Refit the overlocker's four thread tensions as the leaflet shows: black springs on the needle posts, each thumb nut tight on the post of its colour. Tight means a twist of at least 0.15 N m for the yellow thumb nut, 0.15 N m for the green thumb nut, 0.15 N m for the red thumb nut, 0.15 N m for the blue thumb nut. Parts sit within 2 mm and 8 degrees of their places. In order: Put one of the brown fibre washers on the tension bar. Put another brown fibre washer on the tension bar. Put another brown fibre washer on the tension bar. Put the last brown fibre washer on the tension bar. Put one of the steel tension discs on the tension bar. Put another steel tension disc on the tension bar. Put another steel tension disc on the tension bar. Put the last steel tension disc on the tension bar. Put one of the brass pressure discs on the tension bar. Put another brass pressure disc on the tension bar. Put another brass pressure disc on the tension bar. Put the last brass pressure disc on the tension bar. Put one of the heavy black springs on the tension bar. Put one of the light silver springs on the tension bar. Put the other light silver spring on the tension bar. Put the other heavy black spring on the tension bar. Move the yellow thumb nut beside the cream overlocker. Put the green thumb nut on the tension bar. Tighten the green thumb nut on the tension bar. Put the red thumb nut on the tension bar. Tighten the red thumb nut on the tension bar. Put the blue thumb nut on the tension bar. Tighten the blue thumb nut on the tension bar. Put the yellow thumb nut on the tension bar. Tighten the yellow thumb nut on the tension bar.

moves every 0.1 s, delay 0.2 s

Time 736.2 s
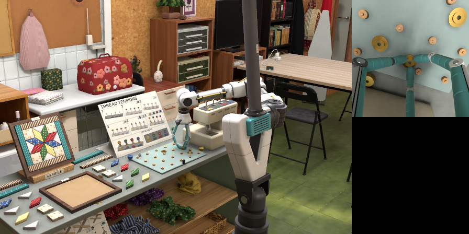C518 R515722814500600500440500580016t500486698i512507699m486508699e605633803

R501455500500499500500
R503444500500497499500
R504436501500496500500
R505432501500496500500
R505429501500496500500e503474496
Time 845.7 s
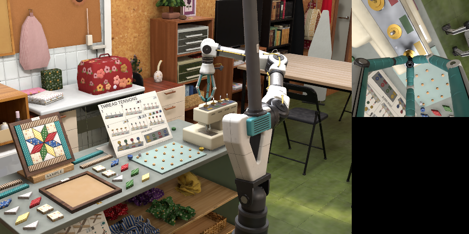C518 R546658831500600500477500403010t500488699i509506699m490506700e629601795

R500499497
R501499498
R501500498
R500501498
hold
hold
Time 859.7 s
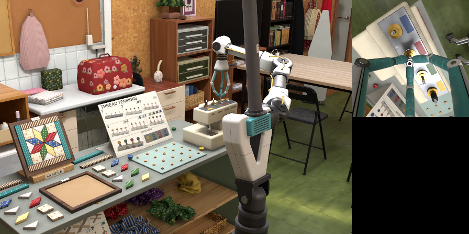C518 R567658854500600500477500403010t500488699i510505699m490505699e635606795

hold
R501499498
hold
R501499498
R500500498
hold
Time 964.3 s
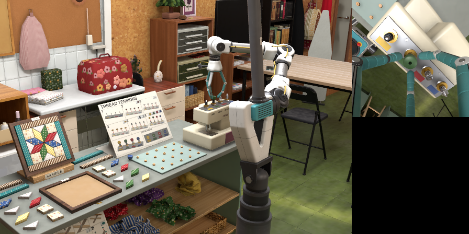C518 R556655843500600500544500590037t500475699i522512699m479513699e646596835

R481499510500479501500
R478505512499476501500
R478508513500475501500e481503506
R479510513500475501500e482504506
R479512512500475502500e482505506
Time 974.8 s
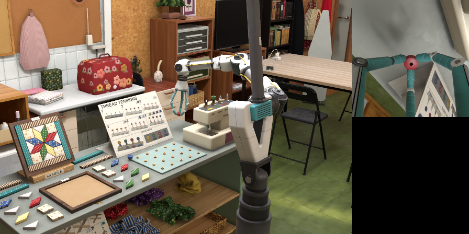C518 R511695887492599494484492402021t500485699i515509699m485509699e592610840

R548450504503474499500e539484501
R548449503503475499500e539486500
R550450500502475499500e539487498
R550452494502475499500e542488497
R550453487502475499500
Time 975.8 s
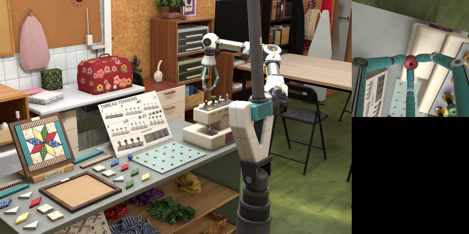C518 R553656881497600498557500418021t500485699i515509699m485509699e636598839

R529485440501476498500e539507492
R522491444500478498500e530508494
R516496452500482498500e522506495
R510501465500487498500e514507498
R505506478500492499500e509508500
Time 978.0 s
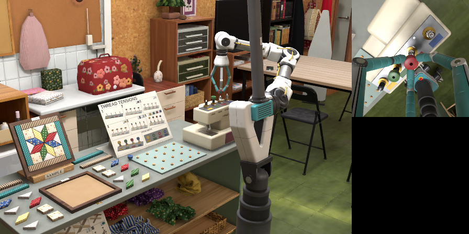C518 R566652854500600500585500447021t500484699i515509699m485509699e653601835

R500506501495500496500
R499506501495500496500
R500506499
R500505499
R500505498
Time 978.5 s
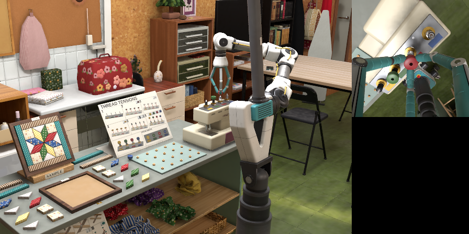C518 R567654854504600495585494447021t500484699i515509699m485509699e651600836

R500505498
R500504498
R500504498
hold
hold
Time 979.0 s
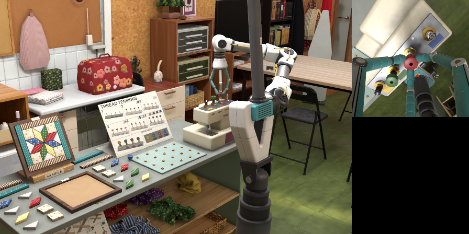C518 R567657854505600494585492447021t500484699i515509699m485509699e651601836

hold
Rt500506498i491495497m508495497
Rt500499500i500500501m500499500
R501501498503500503500i501500500m499500500
R502500497506498505500t500498500i501501500m499501500
R503500497506487505500t500498500i501501499m499501500e516508497
R502498497504476503500t500497500i502501500m498501500
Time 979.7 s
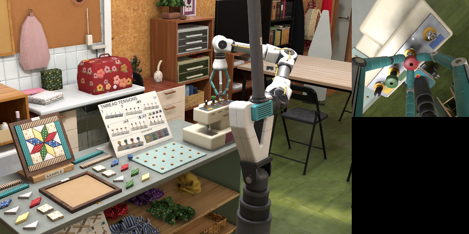C518 R567658854503600497585496447025t500482699i517510699m483510699e652603836

R500499498501477501500t500498500i502501500m498501500
hold
Rt500498500i501501500
Rm499501500
R500498498500499500500t500498500i501501500
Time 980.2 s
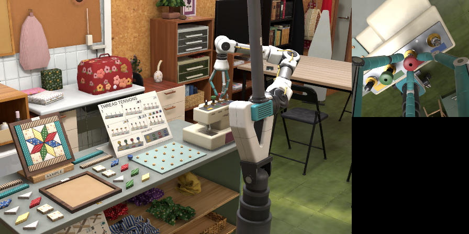C518 R567658854501600500595499468030t500479699i519511699m481511699e654604836

Rt500499501
hold
hold
Rt500505500i497498501m503498501
Rt500506500
R501498498501501500500t500506500i496498500m504498500
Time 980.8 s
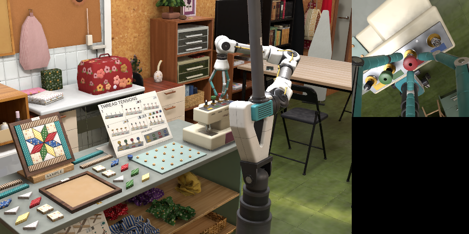C518 R567657854500600500595499469033t500477700i520512699m480512699e654604836

Rt500506500i495497500m505497500
Rt500501500i495497500m505497500
R500498498500505500500t500503499i499499499m501499499
R500499498500523500500t500508497i493496497m507496497
R500499499500545500500t500514495i487493494m514492494e502497498
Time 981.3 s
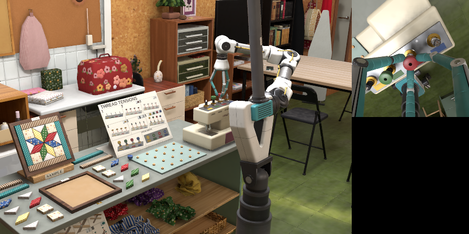C518 R567657854500600500595500468024t500482701i516509700m484509701e655604836

R500499498500561500500t500517494i482490493m518489493
R501498498500569500500
R501498498500571500500t500515495
R501498498500571500500i482491493m516488493
R500498498501571500500
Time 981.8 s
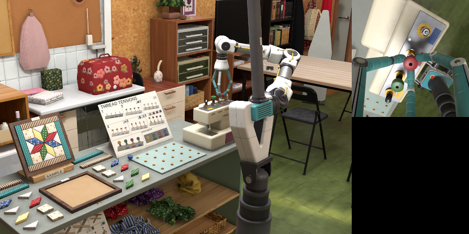C518 R567657854500600500553500415021t500484699i515508699m486509699e655602835

R500498498501571500500
R500498498501572500500
R500498498500572500500
R500498498500572500500
R500498498500571500500
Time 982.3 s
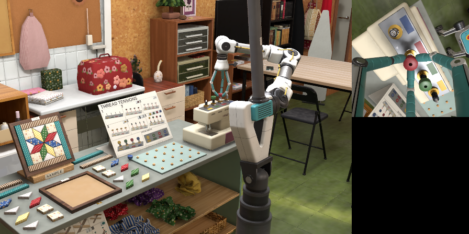C518 R567657854500600500456500410021t500484699i515508699m485509699e655602835

R500498498500571500500
R500498498500571500500e501505502
R500498498500572500500
R500498498500572500500
R500498498501572500500i482492493m516488493
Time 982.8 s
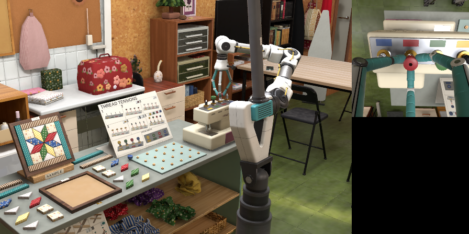C518 R567657854500600500402500480021t500484699i515508699m485509699e655601835

R500498499501572500500
R500498499501571500500
R500498499500571500500
R500498499500571500500e500505502
R500498499500572501500
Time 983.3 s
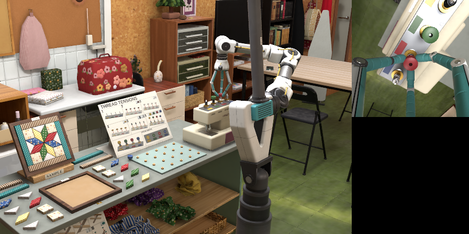C518 R567658854501600500439500579021t500484699i515509699m486509699e655601835

R500498499501572500500
R500498499501572500500
R500498499500571500500e501503501
R501498499500571500500
R501498499500572500500
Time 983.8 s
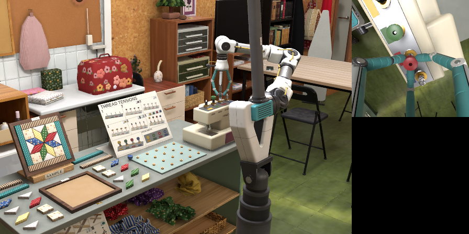C518 R567658854501600500535500594021t500484699i515508699m485509699e655602835

R501498498501568500500
R501498498501549500500
R501498498501527500500
hold
hold
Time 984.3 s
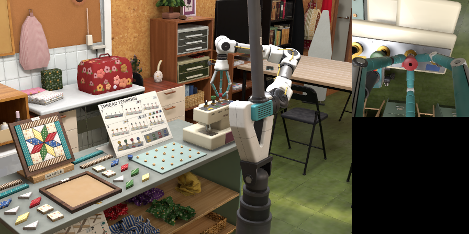C518 R567658854500600500595500531021t500484699i515508699m485509699e655602835

hold
hold
R501498499500499500500t500507498i491496497m508494497
R501498499500495500500t500501500i500500501m500500501
R501498498500476500500t500499500i501501500m499500500e500501500
R500499498500454500500t500499500i501501500m499501500
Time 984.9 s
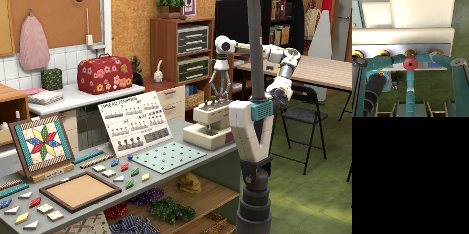C518 R567658854500600500596500527022t500483699i515508699m485509699e655602835

R500499498500436500500t500499499i502501499m499501499
R500499498500429500500t500498499m498502499e501508503
R500499499500427500500t500497500i503502500m497502500
R500499498500427500500t500497500i502501500
R500499498500427500500
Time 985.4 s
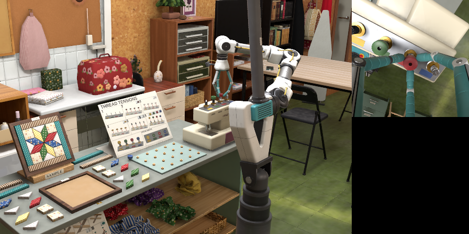C518 R567658854500600500564500577027t500480699i517510699m483510699e655603835

R500499499500427500500t500499500i501500500e500508503
R500498499500427500500
R500498498500426500500
R500498498500426500500e500506502
R500499498500426500500
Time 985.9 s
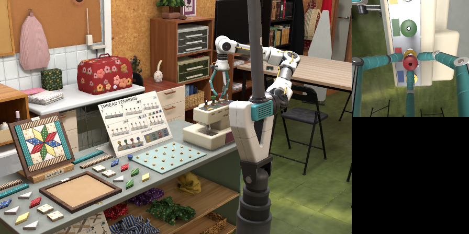C518 R567658854500600500466500594033t500477699i519511699m480511699e655606837

R500498498500427500500
R500498498500427500500
R500499499500427500500e500506502
R500499499500427500500
R500498498501427500500
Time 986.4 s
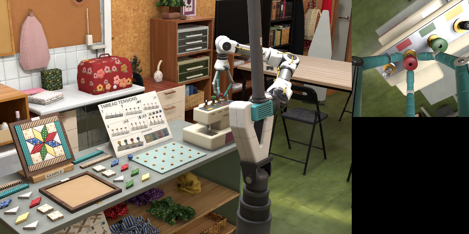C518 R567657854500600500400500508033t500477699i520511699m480511699e654609838

R500498498501426500500e499505502
R500499498501426500500
R500499499500427500500
R500499498500427500500
R500499499500427500500e499506502
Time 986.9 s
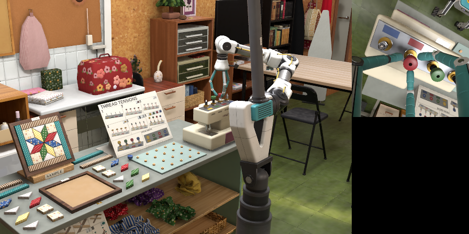C518 R567657854500600500435500424033t500477699i520511699m480511699e654610838

R500498498500426500500
R500498498500426500500
R500498498500427500500e499506502
R500499499500427500500
R500499498500427500500e501505501
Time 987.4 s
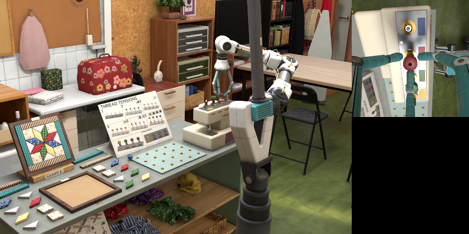C518 R567657854500600500533500406033t500477699i520511699m480511699e653613839

R500499498500430500500
R500499498501450500500
R500499498501472500500
hold
hold
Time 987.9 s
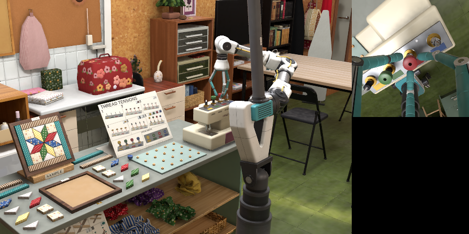C518 R567658854501600500598499479033t500477699i520511699m480511699e652615840

R500498499
hold
Rt500504500i497498500m504498500
R499498498
R499498498t500504500i497498500m504498500
R499497498500501500500t500504500i497498500m504497500
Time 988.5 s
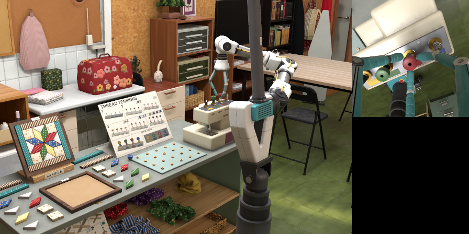C518 R567658854500600500599500483027t500480699i517510699m483510699e652615840

Rt500504500i497498501m504497500
Rt500501500i500501500m501499499
R500498499500513500500t500505498i494497498m507495497
R500499499500535500500t500510496i487493494m514492494e504498498
R500499499500555500500t500514495i483490493m518489493
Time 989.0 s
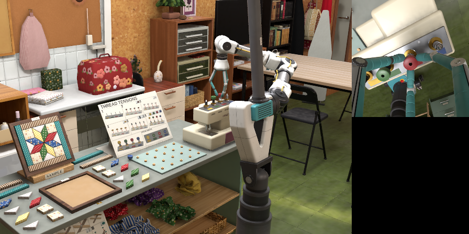C518 R567657854500600500598500482025t500482700i516509700m484510700e652614840

R500498498500567500500
R500498498500571500500t500512496e503496498
R500498498501572500500t500507498i489495497m511491496
R500498498501573500500t500509497i487494496m513490495
R500498498501573500500t500510497i485493495m515489494e503497498
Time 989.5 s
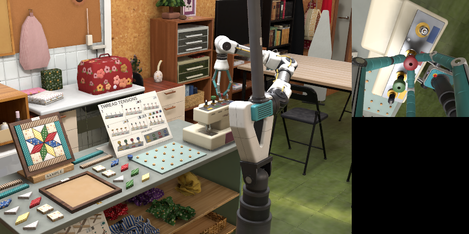C518 R567657854500600500547500412021t500484699i515508699m486510699e653612839

R500498499500573500500t500512496i483492494m516489493
R500498498500573500500
R500498498500573500500e503497498
R500498498500573500500
R500498498500572500500e504495497
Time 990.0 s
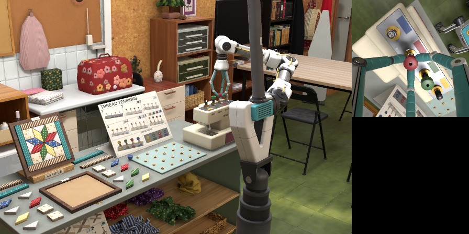C518 R567658854500600500449500414021t500483699i515508699m486509699e653611839

R500498498500572500500
R500498498501572500500
R500498498501573500500e502496498
R500498498501573500500
R500498498500573500500i483493494m515488494
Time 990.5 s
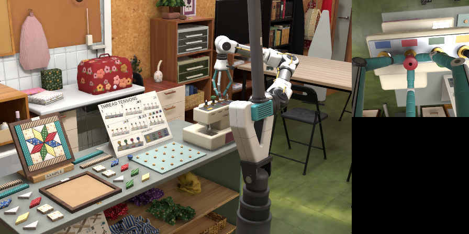C518 R567658854500600500400500500021t500483699i515508699m486509699e654609838

R500498499500573500500e503495497
R499498499500573500500
R500498499500573500500
R500498498500572500500e503495497
R500498498501572500500
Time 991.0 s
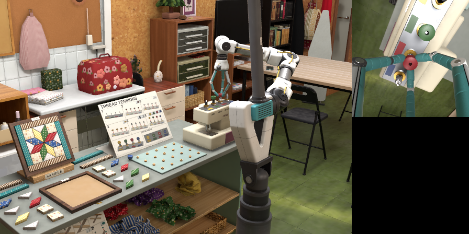C518 R567658854501600500449500586021t500483699i515508699m485508699e654606837

R500498498501572500500
R500499498501573500500e502495497
R500498499500573500500
R500498499500573500500
R500498499500573500500e502494497
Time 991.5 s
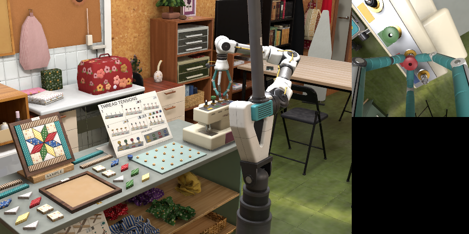C518 R567658854500600500547500588021t500483699i515508699m485508699e655603836

R500499498501560500500
R500498498501538500500
hold
R500498498500506500500t500510497i487494495m514491495
Rt500508498i489495496m512493496
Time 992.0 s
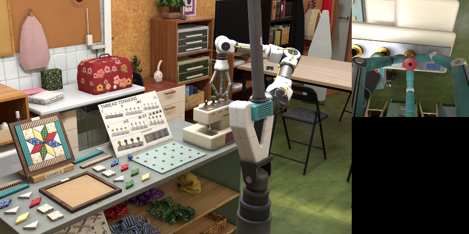C518 R567658854500600500594500534021t500483699i514508699m485508699e655601835

hold
hold
R500498499500499500500t500506498i492496497m509494497
R500498499500495500500t500502499i497499499m503498499
R500499498500476500500t500499500i501500500m499500500
R500499498500454500500t500499500i501501500m499501500e502507502
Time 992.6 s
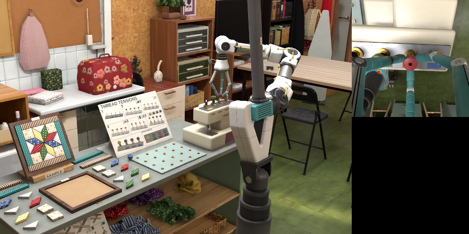C518 R567658854501600500594500533022t500482699i515509699m485509700e655601835

R500499498500437500500t500498500i502501500m499501500
R500498499500430500500t500498500i502501500m499502500
R500498499500428500500t500497500i503501500m498502500e501509503
R500499499500428500500t500498500i502501500
R500499498500427500500m498501500
